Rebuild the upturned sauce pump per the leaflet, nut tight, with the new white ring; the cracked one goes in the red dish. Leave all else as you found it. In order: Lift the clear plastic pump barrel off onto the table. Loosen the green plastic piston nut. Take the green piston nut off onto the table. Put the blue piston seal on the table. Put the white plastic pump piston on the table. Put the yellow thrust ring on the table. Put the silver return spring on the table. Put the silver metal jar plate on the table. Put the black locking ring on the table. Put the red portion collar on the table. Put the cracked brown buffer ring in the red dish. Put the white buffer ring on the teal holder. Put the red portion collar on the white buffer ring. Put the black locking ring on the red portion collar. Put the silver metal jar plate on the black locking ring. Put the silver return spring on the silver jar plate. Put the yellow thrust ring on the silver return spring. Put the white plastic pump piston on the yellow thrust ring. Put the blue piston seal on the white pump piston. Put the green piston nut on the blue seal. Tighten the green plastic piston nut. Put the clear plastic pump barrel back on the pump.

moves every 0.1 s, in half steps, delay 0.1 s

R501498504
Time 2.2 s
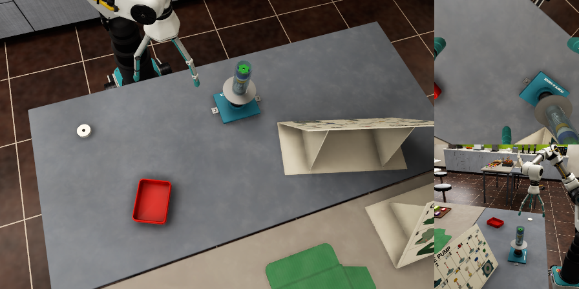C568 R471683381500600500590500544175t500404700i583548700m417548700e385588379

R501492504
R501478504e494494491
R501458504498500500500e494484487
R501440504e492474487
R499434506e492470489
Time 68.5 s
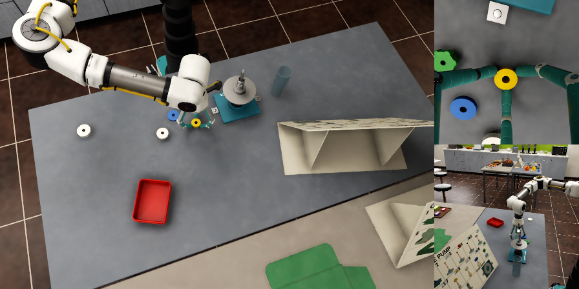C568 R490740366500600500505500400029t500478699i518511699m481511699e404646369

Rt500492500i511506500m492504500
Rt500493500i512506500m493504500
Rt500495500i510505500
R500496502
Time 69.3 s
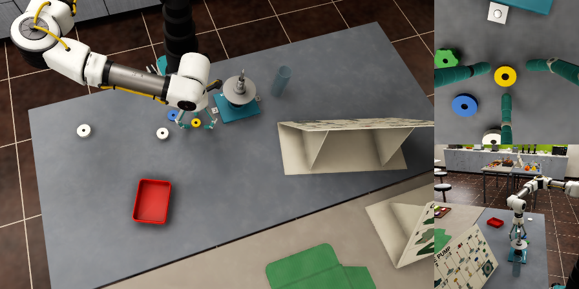C568 R490737366500600500505500400053t500469699i532518699m473515699e404644369

R503362504t500504501i496498500m503498501
R505356505i495497500
R510356508t500503500m503499500
R517358513t500503499i498499499m503499499
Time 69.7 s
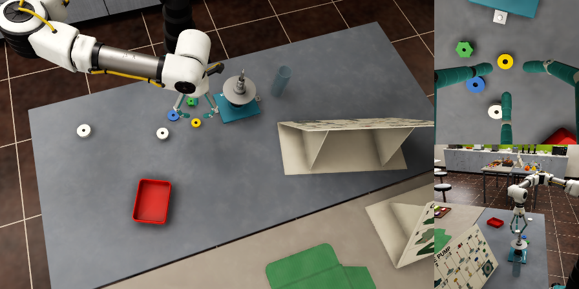C568 R490716366500600500505500400045t500472700i527515700m475514700e402634370

R530362519t500501500i498499500m501500500e527436503
R543368527
R566384539t500499500
R584404550
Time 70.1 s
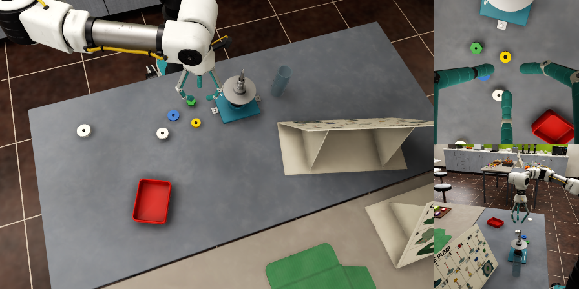C568 R495692368500600500505500400041t500474700i523514700m477514700e406623370

R602436561
R614464569
R611490568e606482504
R600508562
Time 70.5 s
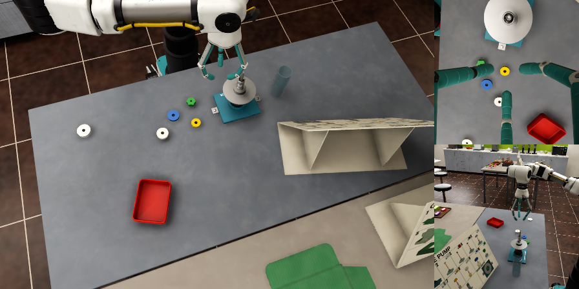C568 R510679378500600500505500400041t500473699i523513700m477514700e423616370

R573542544
R544574529
R519600513
R505610505
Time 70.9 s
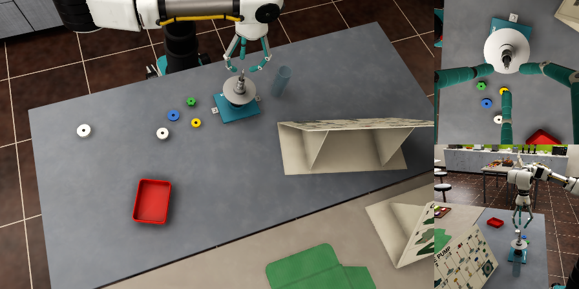C568 R525685386499600500505500400041t500473699i523513700m477514700e438617371

R499594504
R501566504t500502500i498499500m502498500
R500536502t500504500i495497500m505497500
Rt500504500
